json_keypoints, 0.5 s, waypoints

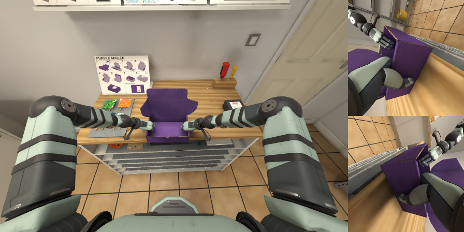R 556 -84 876, 43 2 -90, -1 100 2, 5, tips 13 30 104, 18 47 106, 4 48 106, -11 48 103. L 558 161 877, 42 0 -91, 0 100 0, 5, tips 12 -31 104, 17 -48 106, 3 -49 105, -11 -49 102. Base. Head 0 50. Camera 133 1 1521, 64 0 -77, 0 -100 0
{"right": {"points": [504.9, -86.4, 984.5, 556.2, -96.3, 875.8, 555.9, -71.7, 876.2], "thumb": [12.7, 30.1, 104.4], "index": [17.6, 47.1, 105.7], "middle": [3.6, 47.6, 105.5], "ring": [-10.8, 47.6, 102.7]}, "left": {"points": [507.8, 160.6, 986.2, 558.3, 173.4, 877.3, 558.3, 148.6, 877.2], "thumb": [12.1, -31.2, 104.4], "index": [17.0, -48.4, 105.6], "middle": [3.0, -48.8, 105.2], "ring": [-10.9, -48.8, 102.1]}, "base": [0.0, 0.0, 0.000], "head": [0.002, 0.874]}

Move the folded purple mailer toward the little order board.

{"right": {"points": [502.6, -85.6, 1011.1, 553.8, -93.3, 902.4, 553.6, -73.3, 902.7], "thumb": [17.8, 65.6, 84.2], "index": [16.5, 25.9, 94.7], "middle": [3.6, 36.6, 99.5], "ring": [-9.8, 40.6, 99.7]}, "left": {"points": [507.6, 161.2, 1011.3, 558.0, 171.8, 902.4, 558.1, 151.8, 902.4], "thumb": [17.2, -65.3, 84.3], "index": [16.3, -26.9, 94.4], "middle": [3.6, -36.4, 99.2], "ring": [-9.8, -42.8, 100.1]}, "base": [-0.1, -0.1, 0.000], "head": [0.005, 0.873]}
